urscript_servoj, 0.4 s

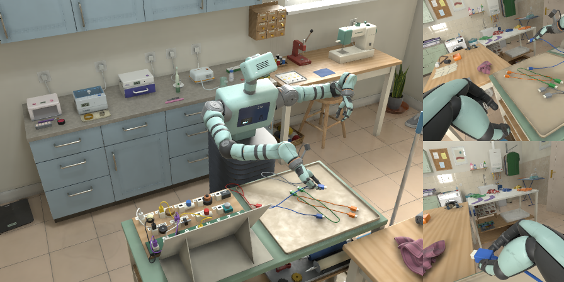R joints 89 31 -45 62 51 -65 123, 781 -47 198, 49 64 -59, 80 -60 2, 6, tips 14 27 104, 13 53 105, 6 38 53. L joints 13 86 35 118 131 -93 73, 426 331 244, 0 -50 -86, -100 0 0, 16, tips 12 -20 105, 13 -59 105, 5 -37 62. Torso joints 185. Base. Camera 1851 -971 1320, -77 32 -55, 40 92 -2
servoj([1.5464, 0.5333, -0.7826, 1.0798, 0.8875, -1.1383, 2.1394]) # right
rq_move(237) # right
set_thumb([0.014, 0.027, 0.104]) # right
set_index([0.013, 0.053, 0.105]) # right
set_middle([0.006, 0.038, 0.053]) # right
servoj([0.2337, 1.4949, 0.6152, 2.0612, 2.2893, -1.6221, 1.2697]) # left
rq_move(205) # left
set_thumb([0.012, -0.020, 0.105]) # left
set_index([0.013, -0.059, 0.105]) # left
set_middle([0.005, -0.037, 0.062]) # left
set_torso([0.185])
set_base([0.000, 0.000, 0.0000])

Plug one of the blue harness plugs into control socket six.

servoj([1.7597, 0.5113, -0.7069, 0.9643, 1.2583, -1.3157, 1.7428]) # right
rq_move(255) # right
set_thumb([0.015, 0.037, 0.102]) # right
set_index([0.014, 0.044, 0.103]) # right
set_index([0.012, -0.060, 0.105]) # left
set_middle([0.005, -0.036, 0.062]) # left
